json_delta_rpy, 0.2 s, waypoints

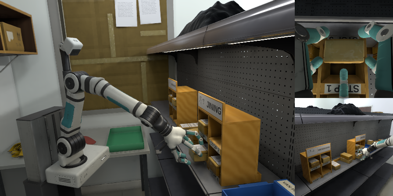R 705 1 59, 64 30 -71, 26 78 57, 90, tips 0 -53 146, 50 -16 146, 32 44 146, -31 42 146, -51 -16 146. Base. Camera 786 -820 479, -31 93 -21, 95 31 -6

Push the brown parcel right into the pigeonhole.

{"arm": {"position": {"x": -16.1, "y": -7.5, "z": -0.1}, "rotation": {"roll": 0.1, "pitch": 0.5, "yaw": -0.5}, "thumb": {"thumb_x": 0.0, "thumb_y": -0.3, "thumb_z": -0.2}, "index": {"index_x": 0.4, "index_y": 0.4, "index_z": -0.3}, "middle": {"middle_x": 0.0, "middle_y": -1.0, "middle_z": 0.0}, "ring": {"ring_x": 0.0, "ring_y": -0.1, "ring_z": -0.2}, "little": {"little_x": -0.4, "little_y": 0.0, "little_z": 0.0}}, "base": {"forward": 0.1, "left": 0.0, "turn_left": 0.0}}
